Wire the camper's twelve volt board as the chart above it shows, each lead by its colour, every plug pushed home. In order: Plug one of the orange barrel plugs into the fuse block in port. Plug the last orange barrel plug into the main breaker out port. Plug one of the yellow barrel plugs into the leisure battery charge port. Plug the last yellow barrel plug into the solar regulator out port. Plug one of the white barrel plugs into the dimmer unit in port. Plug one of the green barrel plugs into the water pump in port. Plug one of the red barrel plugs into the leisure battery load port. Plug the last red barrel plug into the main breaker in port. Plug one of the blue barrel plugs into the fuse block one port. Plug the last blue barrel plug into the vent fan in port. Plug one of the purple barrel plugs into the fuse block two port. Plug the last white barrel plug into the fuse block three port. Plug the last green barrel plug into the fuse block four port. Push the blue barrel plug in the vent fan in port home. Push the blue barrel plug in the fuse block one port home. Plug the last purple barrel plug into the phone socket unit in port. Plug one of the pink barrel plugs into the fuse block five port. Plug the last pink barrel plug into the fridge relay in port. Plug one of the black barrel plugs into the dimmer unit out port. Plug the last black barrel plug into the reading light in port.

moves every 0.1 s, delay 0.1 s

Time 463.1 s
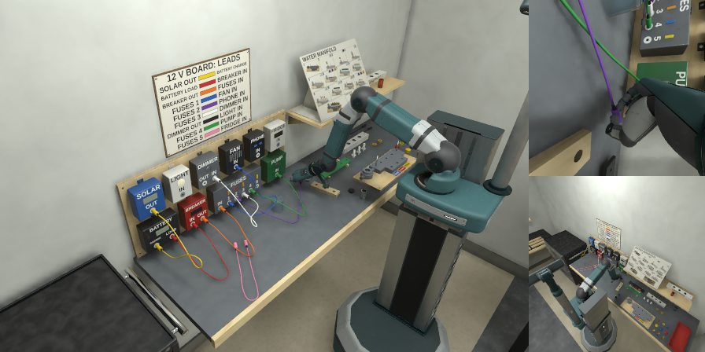C535 R543771630505578562400506501002t518534606i518559608m506544563e591643579

R499483487501495497500
R499471479501493494500
R497461472501489492500
R495455467501487490500t501508496i502493496m500501500
R489453465502484488500t501510495i502491495
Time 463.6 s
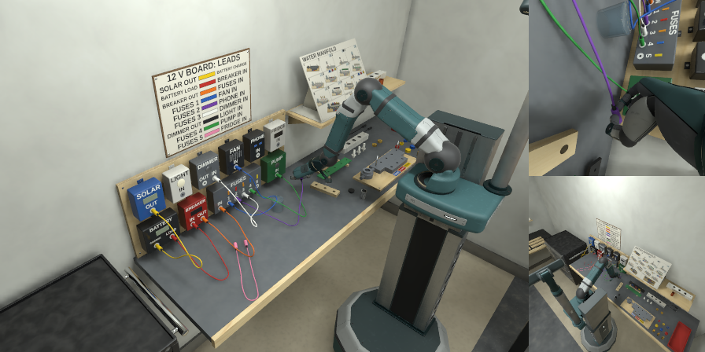C535 R541755618504576565403517486002t518534606i518559608m506545563e593626569

R481453466502481487500t501511494i502490494
R474455467502480486500t501512493i501489493
R467457469502479486500t501514492i502487492
R462460471502478486500
R458461472503478486500t502516491i503486492
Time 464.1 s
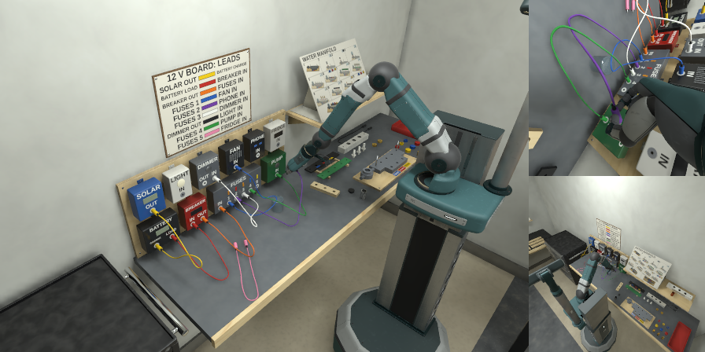C535 R527732602497572569421541454002t518535606i520558607m506545563e598612554

R452467481502480488500
R446477495502484490500
R448490507501490493500
R458500515501495496500
R471503516
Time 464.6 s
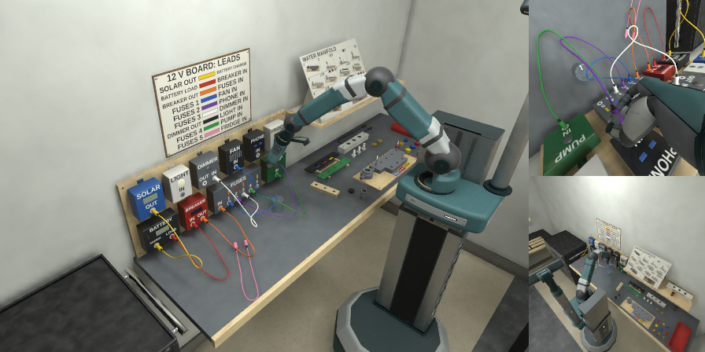C535 R503722600492571569442553438002t518535606i518558607m506545563e588621553

R482503513
R491503508
Rt501514493i503487493
Rt500509495i502491495m500500499
Rt500507497i501493497
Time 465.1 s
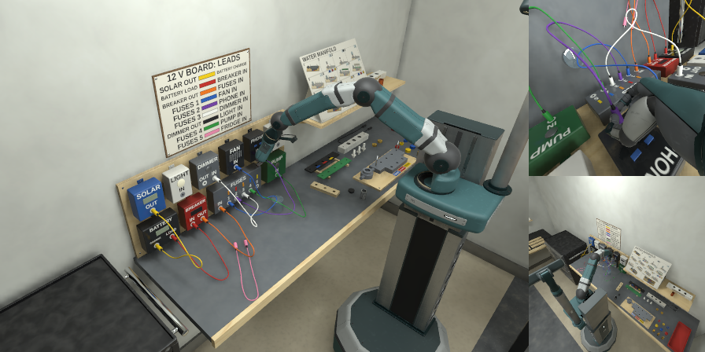C535 R497723605492571570443554438002t518535606i518558608m506545563e585626555

hold
hold
R499500500498501497500
R499499501496502494500
R499500501495503491500
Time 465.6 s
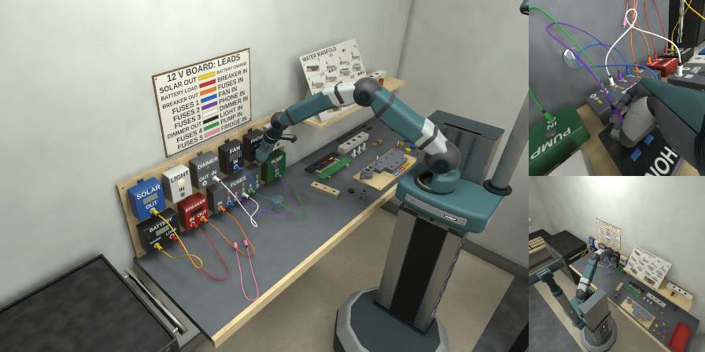C535 R497723605494572569444554438002t518535606i518558608m506545562e584628556

R499500502494503490500
R499500502495503490500
R498500502495502491500
R497500503
R497500505499501498500
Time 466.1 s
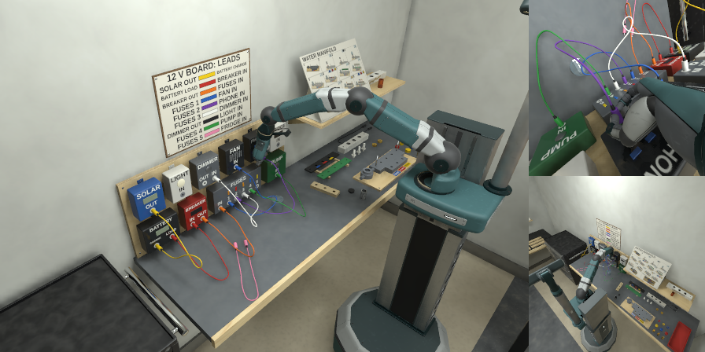C535 R496723605510578562450558435002t518535606i518558608m506545562e579638558

R497499505
R496499505t500508496i502492496
R496500504t500509495i502491495
Rt500511494i502489494
Rt500512494i502488493
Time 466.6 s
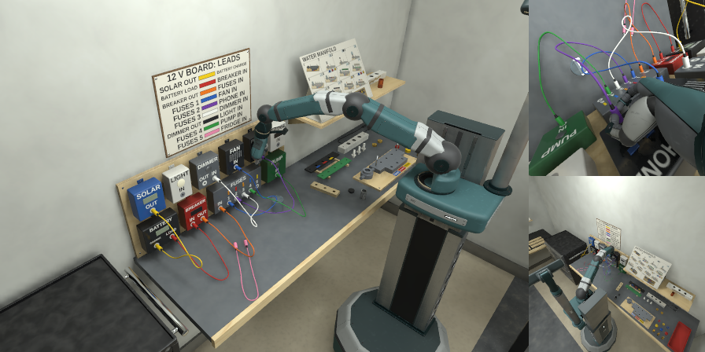C535 R495723607511578561450558435002t519535606i519558608m506545562e578641559

Rt500514493i502487492
Rt500515492i502485491
Ri499487492
hold
hold
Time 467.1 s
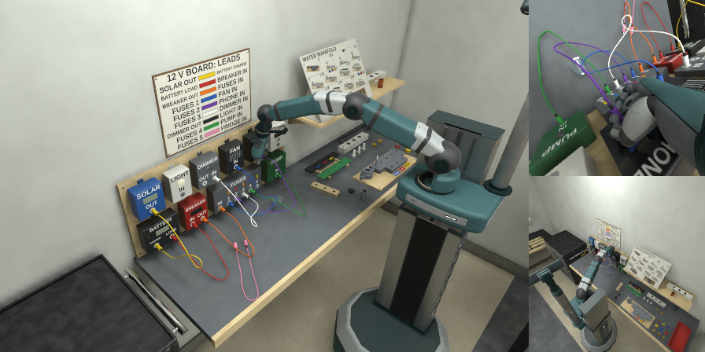C535 R495723607511578561450558435001t519535606i521558608m506545562e578641559

hold
hold
R497500501502498503500
R496500502503497505500
R495500502504496505500
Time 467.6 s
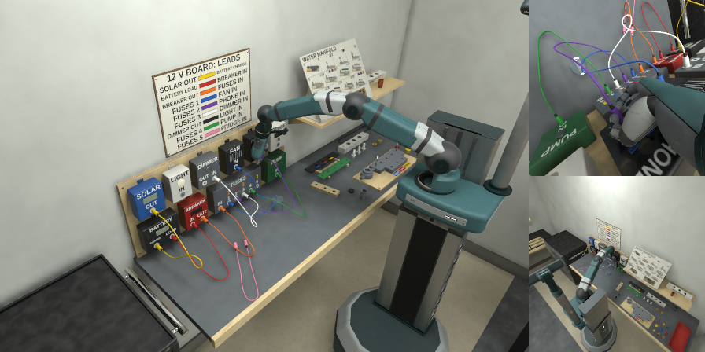C535 R495723607508577563450557435001t519535606i520558608m506545562e579638559

R494500503503496504500
R493499505502498503500
R492499506
hold
hold
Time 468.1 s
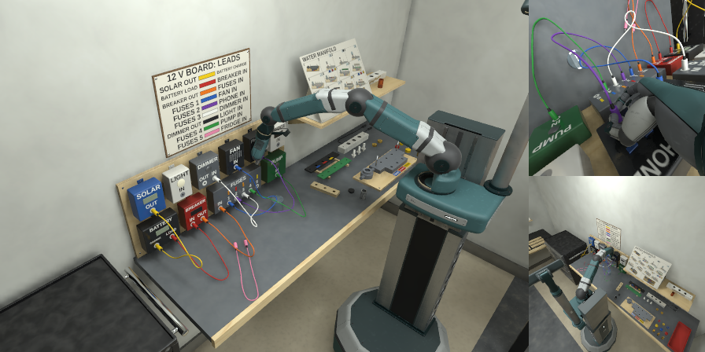C535 R494723608502576566450557435002t520535606i520558607m506545562e580637558

hold
hold
R495499504
hold
hold
R495499504
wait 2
Rt499508496i500492496
R496499503t499500500i500499500
R497499502t500498500i500502500
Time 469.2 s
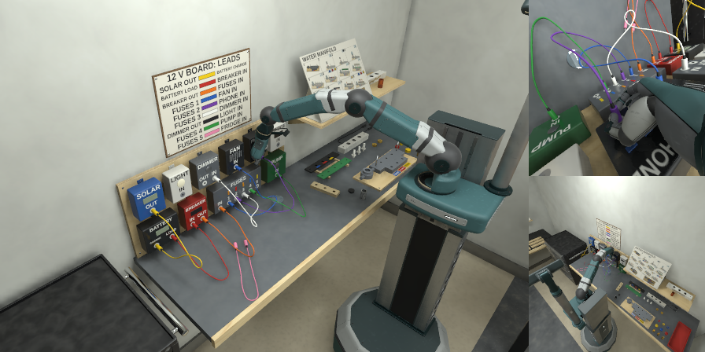C535 R493723608502575566449557436002t521535606i520558608m506545562e579637558

R499499501t499495501i500504500
R500497497500499500500t498489500i499511500m500499503
R501492493t496479505i497524503m500499506
R503485486500498500500t495482511i496523512
R507481480500498500500t495484512i497513511m500500506
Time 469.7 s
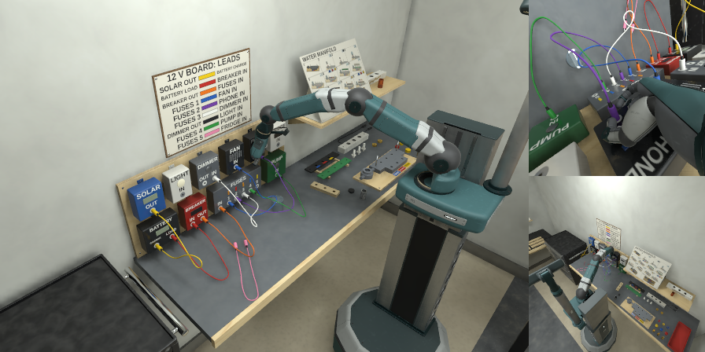C535 R493721607501575566450557435027t518518610i518577611m506544566e581634557

R513481477500497500500m500500506
R518483475t499496503i499501503
R517488476499499500500i499502501m500500503
R514495476t501500500
R514503470498501500500
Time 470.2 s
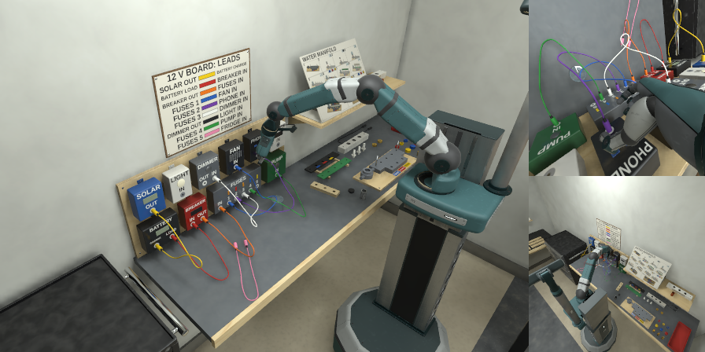C535 R501712593498576565452557433043t515507620i515587621m506544574e588619550

R517508461497503501500
R521511451496504501500
R523513442496504501500
R522516438495505501500
R518518437494506501500
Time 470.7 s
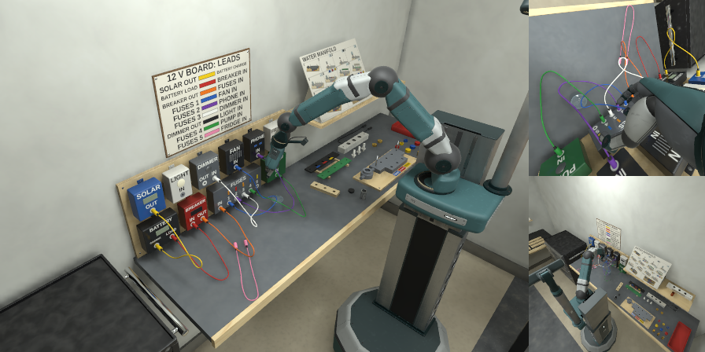C535 R512719567500580560446551433044t515507620i515587621m506544574e594610539

R512521436493508501500
R506524436492510501500
R498526437492512501500
R492528438491514501500
R487530438490516501500
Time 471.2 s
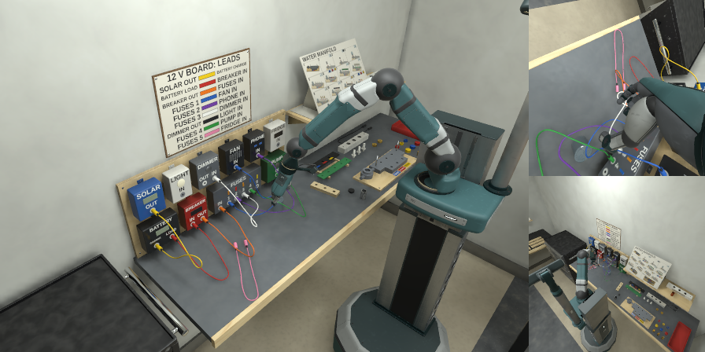C535 R514730537508587549434542437044t515507620i515587621m506544574e590612527

R484531439490517501500
R482532440490518500500
R483532441490519500500
R483531441490519500500
R483531441490519500500
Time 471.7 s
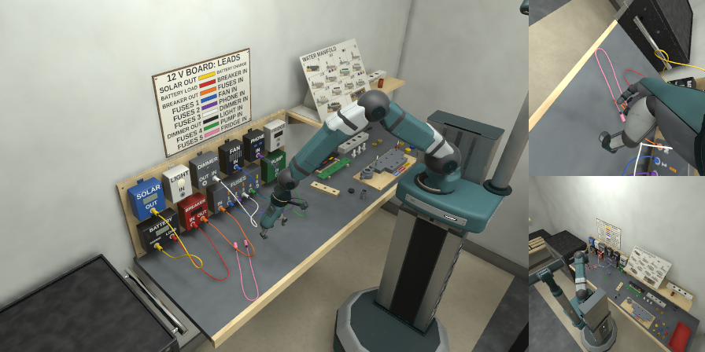C535 R506747506521594528417532455044t515507620i515587621m506544574e579627515

R483531441490519500500
R484531443490519500500
R485527450491517499500
R488523458492514499500
R491516471494510500500
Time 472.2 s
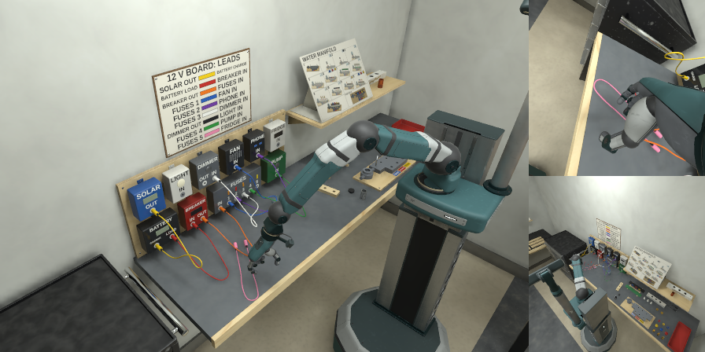C535 R498762477529596504407529479044t515507620i515587621m506544574e572646502

R495510482496506500500
R497504491498503501500
hold
hold
R500500500500500500500
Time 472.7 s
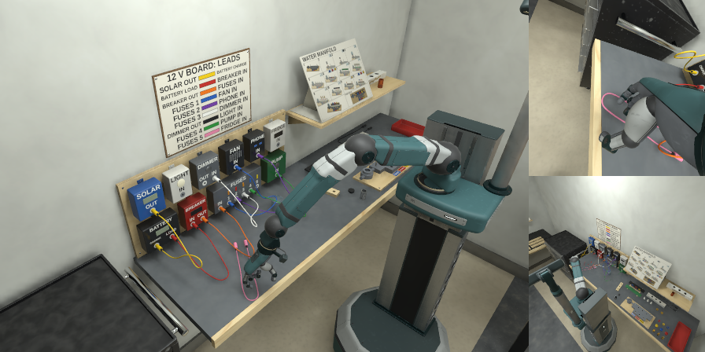C535 R496766470529596497405528485044t515507620i515587621m506544574e572650500

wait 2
R501506500
R503512500
R503515499
R503514500
R506510505
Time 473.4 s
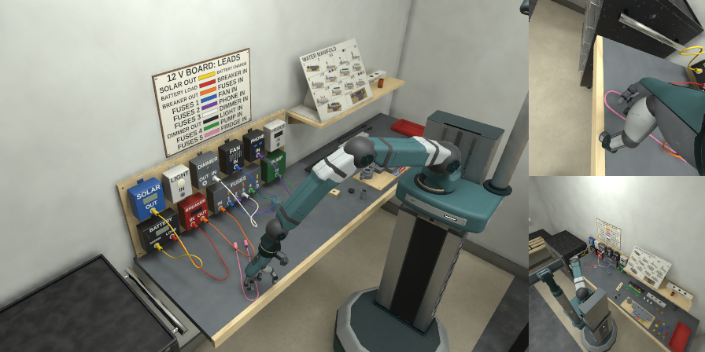C535 R497771470529596497405528485044t515507620i515587621m506544574e571653500

R511505511500501500500
R515501515
R519501519500502500500
R524500525500503500500
R529500530500504499500
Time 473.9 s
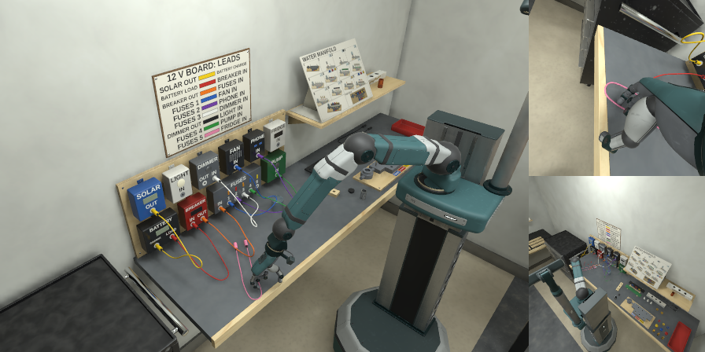C535 R506773479528596496404527488044t515507620i515587621m506544574e572646503

R532500532500504499500
R533500533500505499500
R533500534500505499500
R533500534500505499500
R533500533500506499500
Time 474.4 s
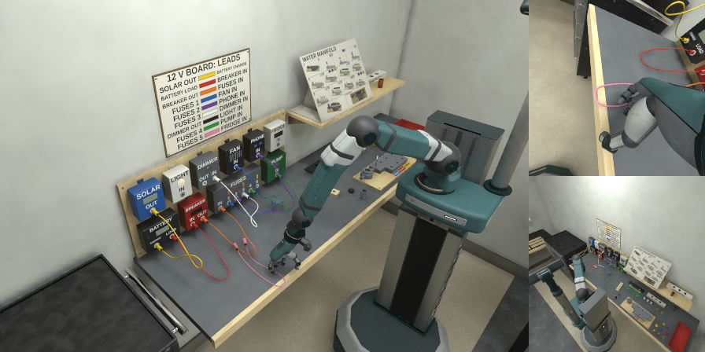C535 R522773494528596494404527496044t515507620i515587621m506544574e575635511

R533500534500506500500
R533501534500506500500
R533500533500507499500
R533500534500507499500
R533500534500508499500
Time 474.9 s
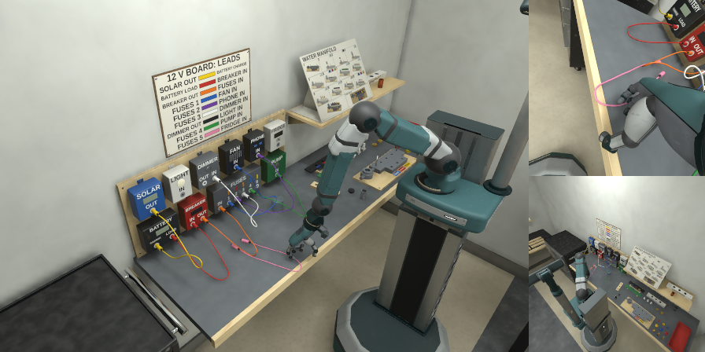C535 R540773511527596490404527508044t515507620i515587621m506544574e577629520

R533501534500508499500
R533501534500509499500
R533500536500510500500
R532500537500511500500
R530500538500512499500
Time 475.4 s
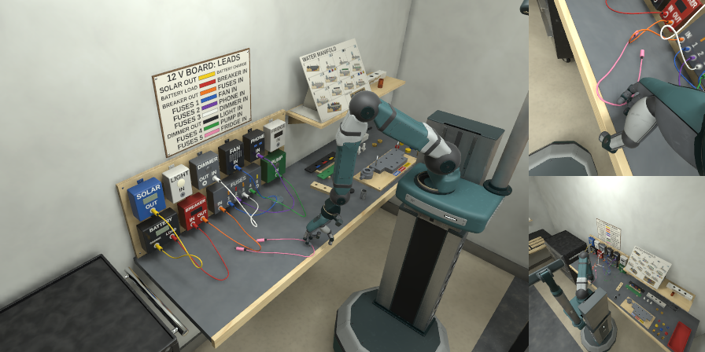C535 R557773528525596486407527524044t515507620i515587621m506544574e578627533

R528500539500513499500
R526501541500514500500
R525501543500515500500
R523500545500515499500
R522500546500516499500
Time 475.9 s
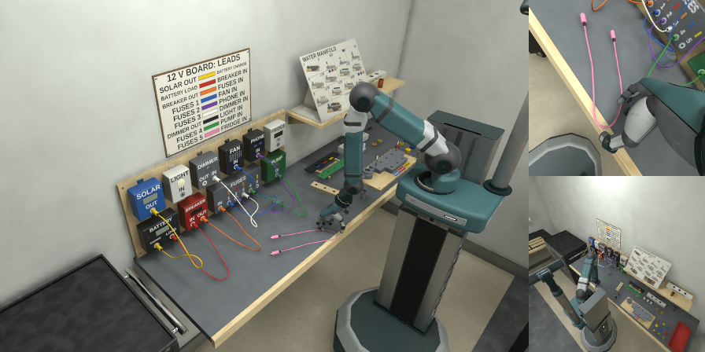C535 R571773548521596480416528547044t515507620i516587621m506544574e583627551

R520501545500516500500
R518501542501514500500
R514500533501511500500
R509500523500507500500i499501500
R505500512
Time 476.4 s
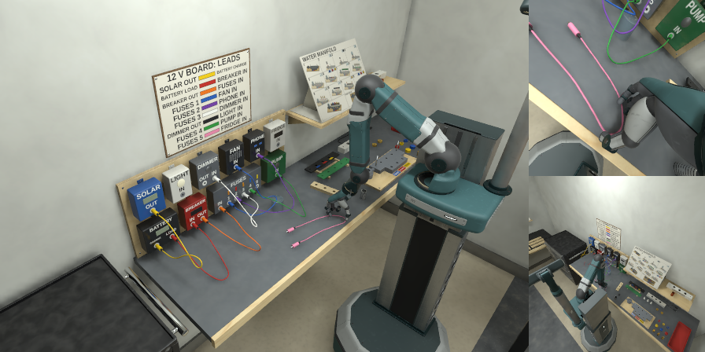C535 R579773567515596476430528566044t515507620i515587621m506544574e591627566

R502500505500501500500
Ri499501501
hold
hold
Ri500501500
R500496500t500506494i501489486
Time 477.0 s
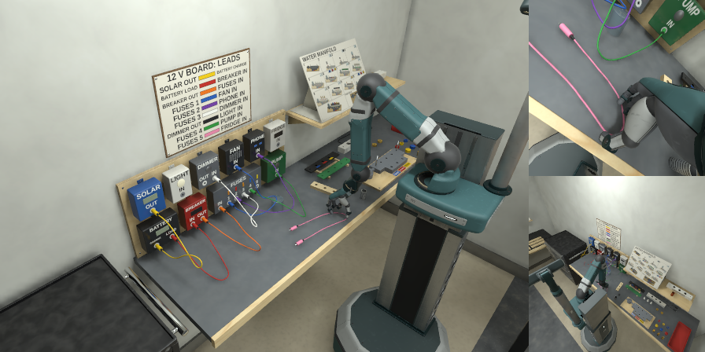C535 R580773569515596476431528567044t515507620i515587622m506544574e591626567

R500488499t501512487
R496482498t501511488i502491489
R492480495500500502500t501508492i501492497
R483485491500502506500t501507498i501489500
R474494487500505510500t501510499i500495500
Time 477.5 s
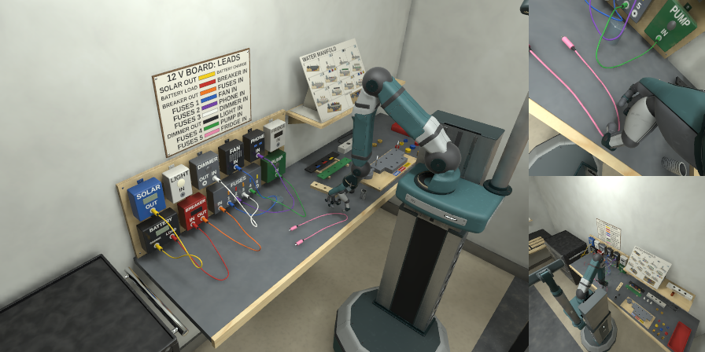C535 R576765567511596476431525568020t517521606i517569608m506544574e594619562

R463502484498508514500t501508500i501495500
R454505481497510518500t500499499i501497498
R448507479495511520500t500498500i500498500
R447510480493511521500t501500500
R450512484492510520500t501503500
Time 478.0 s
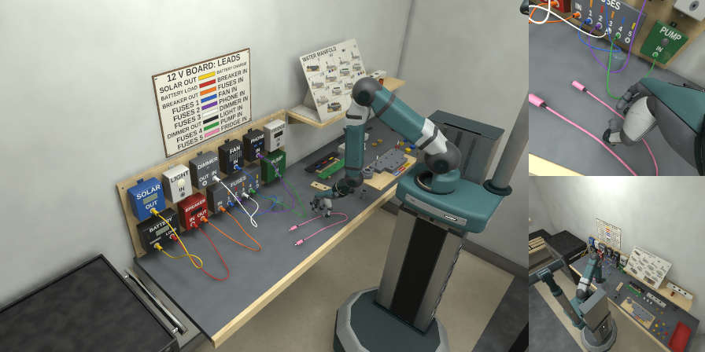C535 R551767558476592470439509578013t517526606i517565608m506544574e582629554

R457514490493508516500t500502499i501497499
R468513495494506512500t500507498i502492497m500500498
R480509498496504507500t499502500i500498500m500499500
R490505499498502504500t500500501i499503501m500500501
R496503500
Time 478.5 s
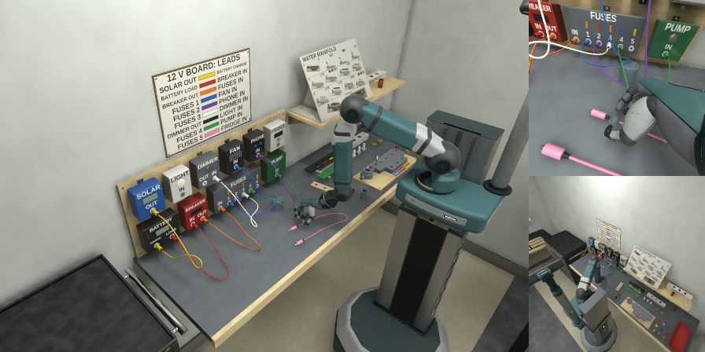C535 R535772555457583466445506583007t517531606i518562607m506543574e575640551

hold
hold
hold
R496502497500499500500
R491505494500498500500
R488510491500497500500
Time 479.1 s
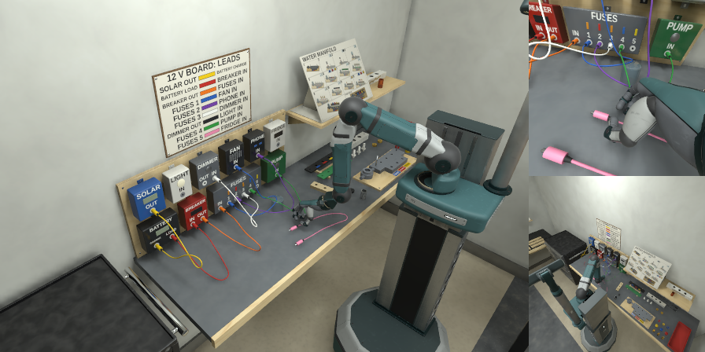C535 R533774554457583465444506583010t518530606i518565608m506544574e574642550

R488514491500497500500
R492514494
R497512497
hold
R501504499
